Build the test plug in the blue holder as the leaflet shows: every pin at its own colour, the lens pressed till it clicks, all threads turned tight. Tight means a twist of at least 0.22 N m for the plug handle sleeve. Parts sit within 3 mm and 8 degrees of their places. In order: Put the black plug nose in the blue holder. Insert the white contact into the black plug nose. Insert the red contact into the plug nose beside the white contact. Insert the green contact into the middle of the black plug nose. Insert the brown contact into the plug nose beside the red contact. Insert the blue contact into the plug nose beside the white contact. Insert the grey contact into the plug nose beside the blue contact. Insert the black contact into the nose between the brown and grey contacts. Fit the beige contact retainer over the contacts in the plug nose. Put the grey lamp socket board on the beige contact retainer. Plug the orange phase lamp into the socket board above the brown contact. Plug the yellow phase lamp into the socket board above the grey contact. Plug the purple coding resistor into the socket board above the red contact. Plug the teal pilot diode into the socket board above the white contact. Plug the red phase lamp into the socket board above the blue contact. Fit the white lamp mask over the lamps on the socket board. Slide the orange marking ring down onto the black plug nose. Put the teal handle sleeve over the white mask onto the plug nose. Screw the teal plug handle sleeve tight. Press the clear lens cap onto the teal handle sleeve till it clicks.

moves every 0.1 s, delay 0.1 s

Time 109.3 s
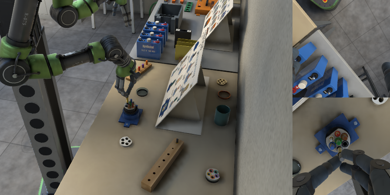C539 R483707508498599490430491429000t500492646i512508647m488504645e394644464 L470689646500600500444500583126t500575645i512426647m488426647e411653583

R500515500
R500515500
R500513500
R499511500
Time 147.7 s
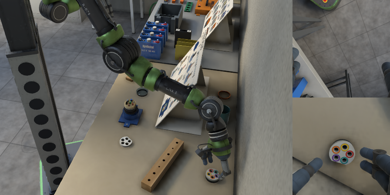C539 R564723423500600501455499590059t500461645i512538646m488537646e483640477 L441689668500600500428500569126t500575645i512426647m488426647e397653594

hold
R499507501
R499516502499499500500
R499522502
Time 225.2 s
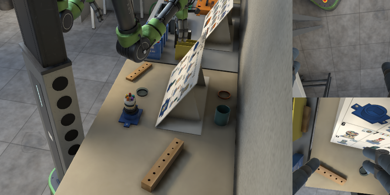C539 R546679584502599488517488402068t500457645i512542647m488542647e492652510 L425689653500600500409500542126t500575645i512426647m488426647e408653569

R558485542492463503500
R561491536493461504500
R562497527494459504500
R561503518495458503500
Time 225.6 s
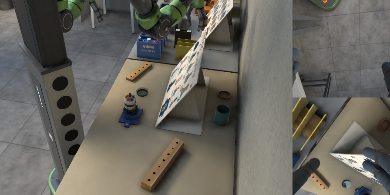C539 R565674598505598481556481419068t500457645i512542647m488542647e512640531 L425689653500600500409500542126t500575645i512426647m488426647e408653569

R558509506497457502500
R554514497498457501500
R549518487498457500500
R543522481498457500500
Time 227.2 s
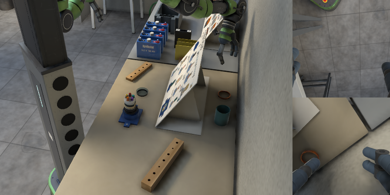C539 R601704569518598493570492571068t500457645i512542647m488542647e538618538 L425689653500600500409500542126t500575645i512426647m488426647e408653568

R496530451499469509500
R495530451500470510500
R492529451501472509500
R489528453502474509500
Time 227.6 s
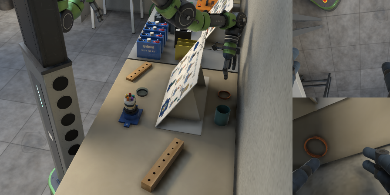C539 R600714554509600497543499590068t500457645i512542647m488542647e534627530 L425689653500600500409500542126t500575645i512426647m488426647e408653569

R487525458502478508500
R487521465502482506500
R490514478502488504500
hold
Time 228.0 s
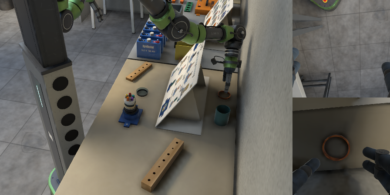C539 R596722541501600501520499598068t500457645i512542647m488542647e528635521 L425689653500600500409500542126t500575645i512426647m488426647e408653569

R497502496
hold
hold
hold
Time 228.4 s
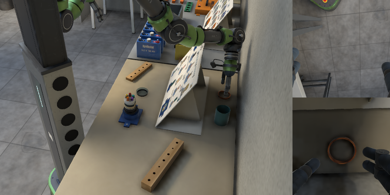C539 R596724540500600502516499599068t500457645i512542647m488542647e526637519 L426689653500600500409500542126t500575645i512426647m488426647e408653569

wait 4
R499504500
R499510500
R499516500499500499500
R499519500
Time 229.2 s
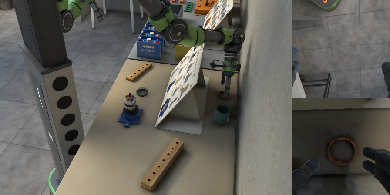C539 R595725540500600501516499599068t500457645i512542647m488542647e527637519 L425689653500600500409500542126t500575645i512426647m488426647e408653569

R499519500
R499517500500500500500
R499511499
R499506499
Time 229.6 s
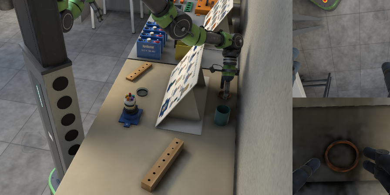C539 R596731540500600500516499599068t500457645i512542647m488542647e531633522 L425689653500600500409500542126t500575645i512426647m488426647e408653569

hold
hold
hold
hold
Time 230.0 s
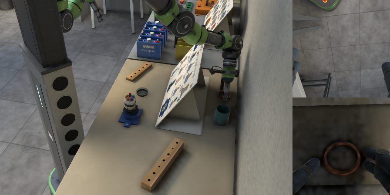C539 R596733540500600501516499599068t500457645i512542647m488542647e533632523 L425689653500600500409500542126t500575645i512426647m488426647e408653569

Rt500505500i500495500m500495500
hold
hold
Rt500505500i500495500m500495500
Rt500505500i500495500m500495500
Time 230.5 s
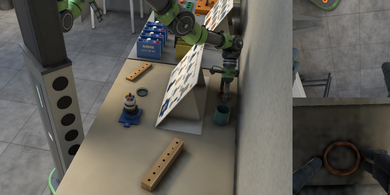C539 R596733540500600501516499599061t500460645i512539646m488538647e533631523 L425689653500600500409500542126t500575645i512426647m488426647e408653569

Rt500505500i500495500m500495500
Rt500502500i500499500m500499500
Rt500505500i500497500m500497500
R498497499
R498490499i500496500m500496500
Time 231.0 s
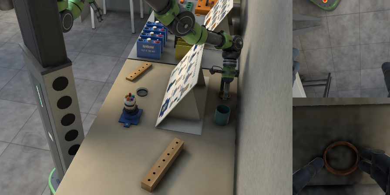C539 R596733540500600501516499599054t500464645i512535647m488535647e533631523 L425689653500600500409500542126t500575645i512426647m488426647e408653569

R499482499500499500500m500496499
R499475498501498500500
R498469495501496500500
R497463492501493499500
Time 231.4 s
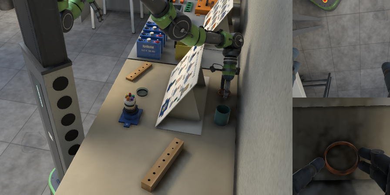C539 R596728540500600501515499599052t500465646i512535647m488534646e529635520 L426689653500600500409500542126t500575645i512426647m488426647e408653569

R497456489501490499500
R496449487501488499500
R495445485501486499500
R494444484501485498500
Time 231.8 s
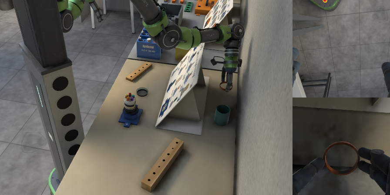C539 R595715537501600502506498600052t500465646i512535647m488534646e520642515 L425689653500600500409500542126t500575645i512426647m488426647e408653569

R492444484501485498500
R491445485501485498500
R488444485501484497500
R486443484501483496500
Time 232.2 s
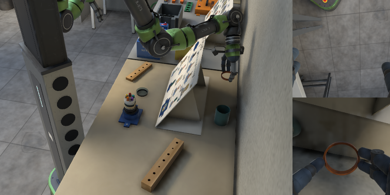C539 R593697532503600504489496599052t500465646i512535647m488534646e512647510 L425689653500600500409500542126t500575645i512426647m488426647e408653569

R481440483500481495500
R475437483500480495500
R467437483499478494500
R459439483499478493500
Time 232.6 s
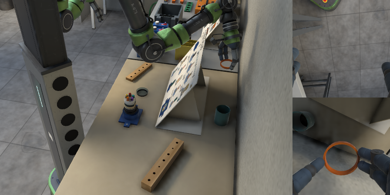C539 R588679527507600506469496595052t500465646i512535647m488534646e505650506 L426689653500600500409500542126t500575645i512426647m488426647e408653569

R450448485498478494500t500505499i500496499
R442460488497479495500
R435474491496480496500
R430487495496482498500
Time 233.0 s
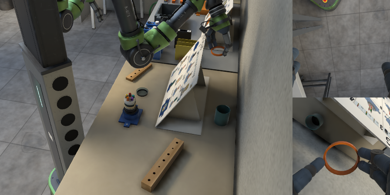C539 R574661523512599507447501585052t500465645i512534647m488534646e493653502 L425689653500600500409500542126t500575645i512426647m488426647e408653569

R428501497496485500500
R429514499496488502500
R432526500496489504500
R436534501497490505500
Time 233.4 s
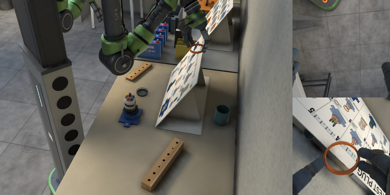C539 R551659522513599504433506574052t500465645i512534646m488534646e474654491 L425689653500600500409500542126t500575645i512426647m488426647e408653569

R439540500498491505500
R442545500498492506500
R445548500499493506500
R447550500499493506500
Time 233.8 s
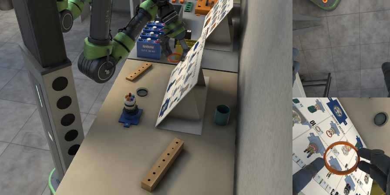C539 R531672523508600502425505566052t500465645i512534646m488534646e460651474 L425689653500600500409500542126t500575645i512426647m488426647e408653569

R453547500499494506500
R461539499499495505500
R473527499500496504500
R485515500
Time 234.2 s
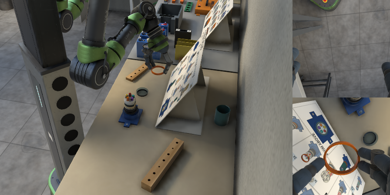C539 R515687523502600501420501561052t500465645i512534646m488534646e459646459 L425689653500600500409500542126t500575645i512426647m488426647e408653569

hold
R497502500
hold
hold
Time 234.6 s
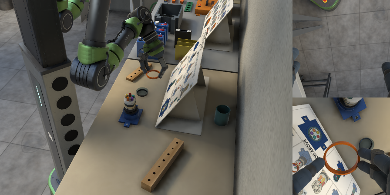C539 R511691523500600501419499559052t500465645i512534646m488534646e459645456 L425689653500600500409500542126t500575645i512426647m488426647e408653569

B500500499
B497503490
B492508475
B488513458
B484517445
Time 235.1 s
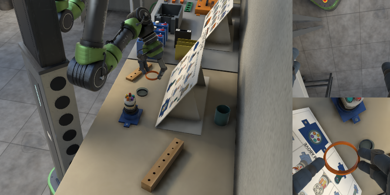C539 R510691520499600501421499562052t500465645i512534646m488534646e455645455 L429689653500600500411500545126t500575645i512426647m488426647e407653570

B482520438
B481521437
B483519441
B486515450
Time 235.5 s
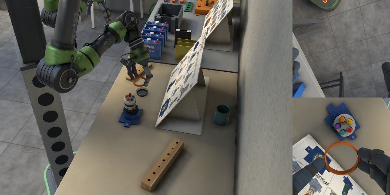C539 R495691509500600501433499575052t500465645i512534646m488534646e431644455 L439689654500600500420500560126t500575645i512426647m488426647e404653576

B491510465
B496505483
hold
hold
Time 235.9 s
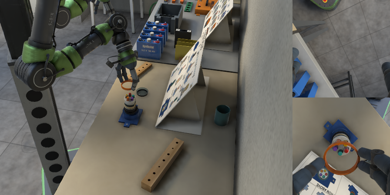C539 R486690504500600501442499582052t500465645i512534646m488534646e416644457 L446689655500600500427500569126t500575645i512426647m488426647e403653580

hold
hold
hold
hold
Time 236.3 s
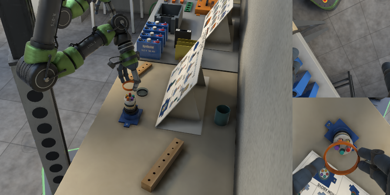C539 R487691503500600501442499582052t500465645i512534646m488534646e416644457 L447689654500600500427500569126t500575645i512426647m488426647e404653580

hold
hold
hold
R500512500
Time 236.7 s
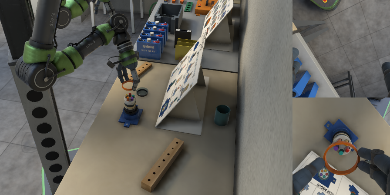C539 R487691504500600501442499582052t500465645i512534646m488534646e416644457 L447689654500600500427500569126t500575645i512426647m488426647e404653580

R500523501
R500530501
R500530500
R500527500
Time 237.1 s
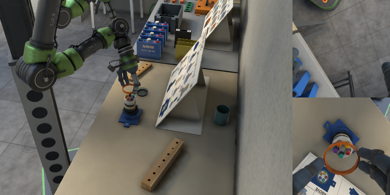C539 R487696504500600501442499582052t500465645i512534646m488534646e416644457 L447689654500600500427500569126t500575645i512426647m488426647e404653580

R499524500
R499516500
hold
hold
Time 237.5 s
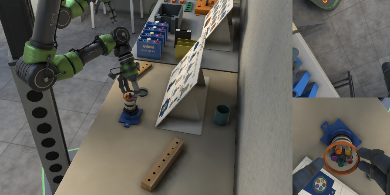C539 R487704504500600501442499582052t500465645i512534646m488534646e416644457 L447689654500600500427500569126t500575645i512426647m488426647e404653580

hold
hold
R500496500
R500492500
R500488500
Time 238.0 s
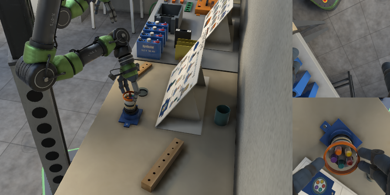C539 R487704504500600501442499582052t500465645i512534646m488534646e416644457 L447689654500600500427500569126t500575645i512426647m488426647e404653580

R500487500
R499487499
R499487499
hold
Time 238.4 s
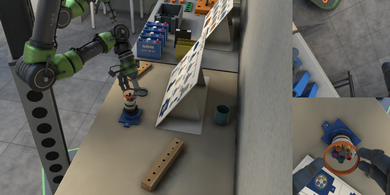C539 R487700504500600501442499582052t500465645i512534646m488534646e416644457 L447689654500600500427500569126t500575645i512426647m488426647e404653580

R500495500
hold
hold
hold
hold
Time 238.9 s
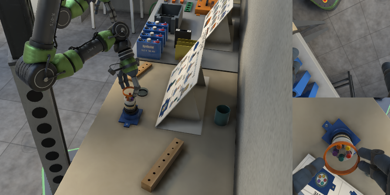C539 R487699504500600501442499582052t500465645i512534646m488534646e416644457 L447689654500600500427500569126t500575645i512426647m488426647e404653580

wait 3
R500500500
hold
hold
R499508501499499500500
R499515501498499501500
R499519501
R500517501
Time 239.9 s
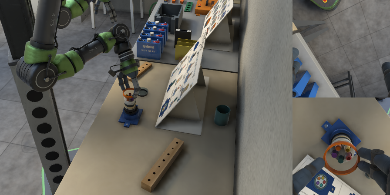C539 R487702504499600500442500581052t500465645i512534646m488534646e417645457 L447689654500600500427500569126t500575645i512426647m488426647e404653580

R500511500
R500506500
hold
hold
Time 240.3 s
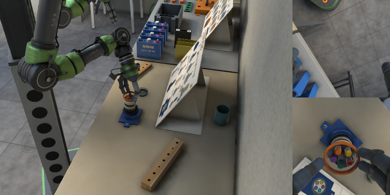C539 R487705504499600499441500581052t500465645i512534646m488534646e418645457 L447689654500600500427500569126t500575645i512426647m488426647e404653580

hold
R499500500500500499500
R499502501
R499503501
R499504500
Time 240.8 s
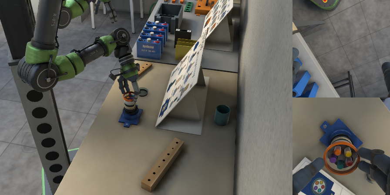C539 R487706504500600499441500581052t500465645i512534646m488534646e418645457 L447689654500600500427500569126t500575645i512426647m488426647e404653580

R499505500
R499506500
R500507500
R500507500
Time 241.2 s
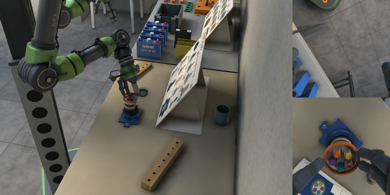C539 R487707505500600499441501581052t500465645i512534646m488534646e418645457 L447689654500600500427500569126t500575645i512426647m488426647e404653580

R500508500
R500509500
R500510500
R500510500
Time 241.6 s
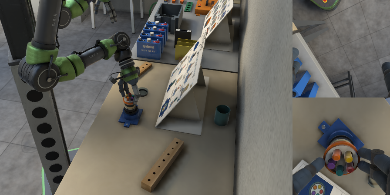C539 R487710505500600499441501581052t500465645i512534646m488534646e418645457 L447689654500600500427500569126t500575645i512426647m488426647e404653580

hold
R499504500
hold
hold
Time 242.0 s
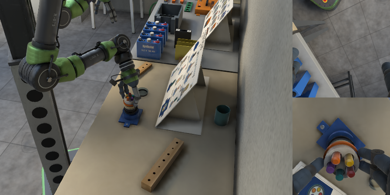C539 R487712505500600499441501581052t500465645i512534646m488534646e418645457 L447689654500600500427500569126t500575645i512426647m488426647e404653580

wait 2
R499501498
R499503498500500499500
R499505498
R499506499
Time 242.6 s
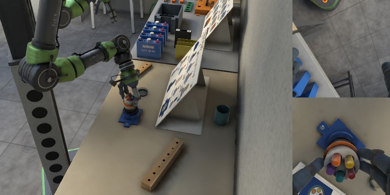C539 R487713504500600499441501581052t500465645i512534646m488534646e418645457 L447689654500600500427500569126t500575645i512426647m488426647e404653580

R500507500
R501507500t500499501i500500501m500500501
R501506501t500498501i500501501m500501501
R500505500t500498501
